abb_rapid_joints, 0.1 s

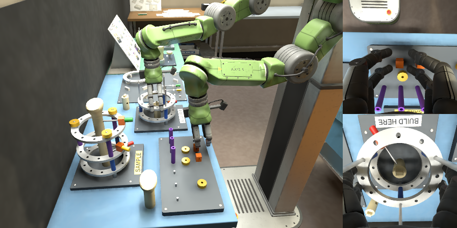R joints -23 10 52 27 38 -112 -30, 521 -1 80, -7 0 -100, 0 100 0, 126, tips 19 -82 142, 18 81 142, -18 82 142, -18 -82 142. L joints 5 -27 50 74 47 -131 -48, 373 228 48, -14 0 -99, 1 100 0, 28, tips 18 22 146, 18 -22 146, -18 -22 147, -18 22 147. Torso joints 822. Base. Camera 524 857 564, -6 -84 -54, -100 8 0
T_ROB_R: MoveAbsJ [-23.2,9.6,51.8,26.8,38.1,-111.9,-30.2], vmax, fine, tool0;
T_ROB_R: g_MoveTo 126.1;
T_ROB_R: Set_thumb [18.6,-81.7,141.6];
T_ROB_R: Set_index [18.4,81.4,141.6];
T_ROB_R: Set_middle [-18.4,81.6,142.0];
T_ROB_R: Set_ring [-18.4,-81.9,141.6];
T_ROB_L: MoveAbsJ [5.3,-27.5,49.8,73.8,46.6,-130.6,-48.5], vmax, fine, tool0;
T_ROB_L: g_MoveTo 28.2;
T_ROB_L: Set_thumb [18.1,22.2,146.4];
T_ROB_L: Set_index [18.4,-22.0,146.3];
T_ROB_L: Set_middle [-18.4,-21.7,146.9];
T_ROB_L: Set_ring [-18.4,22.0,146.9];
Set_torso [821.9];
Set_base [0.0,0.0,0.0];

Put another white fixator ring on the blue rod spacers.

T_ROB_R: MoveAbsJ [-23.2,9.4,51.9,26.9,38.2,-111.9,-30.2], vmax, fine, tool0;
T_ROB_R: Set_thumb [18.5,-82.6,140.6];
T_ROB_R: Set_index [18.4,82.5,140.6];
T_ROB_R: Set_middle [-18.4,82.5,141.0];
T_ROB_R: Set_ring [-18.4,-82.9,140.6];
T_ROB_L: MoveAbsJ [5.1,-26.1,47.4,72.9,44.6,-127.9,-50.2], vmax, fine, tool0;
T_ROB_L: Set_thumb [18.1,22.3,146.4];
T_ROB_L: Set_index [18.4,-22.1,146.2];
T_ROB_L: Set_middle [-18.4,-21.5,146.8];
T_ROB_L: Set_ring [-18.4,22.1,146.9];
Set_base [0.1,0.0,0.0];
